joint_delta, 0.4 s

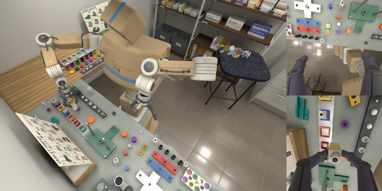R joints 103 48 -122 114 -60 -4 -20, 369 -305 156, 11 8 -99, -99 13 -9, 25, tips 0 -20 146, 0 22 146. L joints 147 36 -114 127 -72 42 -91, 288 243 395, 0 0 -100, 0 -100 0, 126, tips 0 75 146, 0 -74 147. Torso joints 614. Base. Camera 653 414 1081, -54 -26 -80, -48 87 4

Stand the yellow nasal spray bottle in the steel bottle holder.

R480645473362551546261485t500509497i500486495 L499499499499500500499500 B500500500
